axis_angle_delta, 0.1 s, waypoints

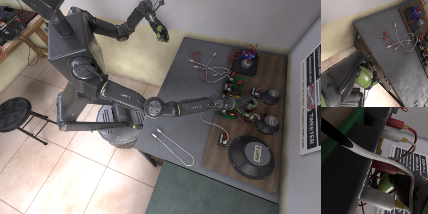R 746 -535 51, 52 -75 -41, 84 55 5, 0, tips 16 36 105, 19 56 108, 7 45 63, -10 43 56, -22 42 51. L 476 51 120, -16 -87 -46, -68 -24 69, 4, tips 17 -33 107, 18 -61 108, 7 -43 74, -10 -40 66, -21 -40 59. Base. Camera 256 -732 807, 7 47 -88, 94 -32 -9

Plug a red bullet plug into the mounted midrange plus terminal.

right position: -0.1 0.3 -1.6; rotation: 0.10 0.69 -0.72 0.6; gripper: 0.1; thumb: 0.5 1.6 -1.0; index: 0.4 -1.6 -1.1; middle: 0.0 0.0 0.0; ring: -0.1 0.0 0.0; little: 0.0 0.0 0.0
left position: 0.1 -0.1 -0.1; rotation: 0.28 -0.50 -0.82 0.7; gripper: 0.4; thumb: 0.0 0.1 0.0; index: 0.0 0.0 0.0; middle: 0.0 0.0 -0.1; little: 0.1 0.0 -0.1
base: 0.0 0.0 0.0
